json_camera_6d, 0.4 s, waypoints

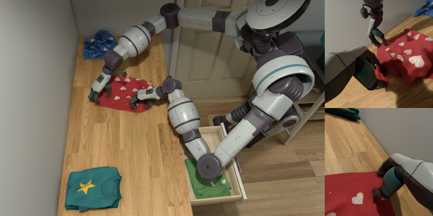R -352 -59 1539, -6 61 79, -75 50 -44, 52, tips 21 22 153, 30 94 155, 6 95 154. L -121 -14 1510, -26 60 76, 96 14 23, 53, tips 21 -22 154, 30 -95 155, 5 -95 155. Base. Camera 2019, 5 -61 -79
{"right": {"position": [-0.352, -0.059, 1.539], "rotation": [0.664, 0.614, -0.427, -0.746, 0.500, -0.441], "gripper": 0.052, "thumb": [0.021, 0.022, 0.153], "index": [0.030, 0.094, 0.155], "middle": [0.006, 0.095, 0.154]}, "left": {"position": [-0.121, -0.014, 1.510], "rotation": [-0.030, -0.791, 0.610, 0.964, 0.139, 0.228], "gripper": 0.053, "thumb": [0.021, -0.022, 0.154], "index": [0.030, -0.095, 0.155], "middle": [0.005, -0.095, 0.155]}, "base": [0.000, 0.000, 0.000]}

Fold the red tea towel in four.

{"right": {"position": [-0.350, -0.058, 1.543], "rotation": [0.656, 0.618, -0.433, -0.752, 0.494, -0.435], "gripper": 0.065, "thumb": [0.021, 0.013, 0.152], "index": [0.030, 0.102, 0.154], "middle": [0.006, 0.101, 0.154]}, "left": {"position": [-0.121, -0.008, 1.510], "rotation": [-0.031, -0.788, 0.615, 0.965, 0.136, 0.223], "gripper": 0.053, "thumb": [0.021, -0.022, 0.153], "index": [0.030, -0.095, 0.155], "middle": [0.005, -0.095, 0.154]}, "base": [0.000, 0.000, 0.000]}
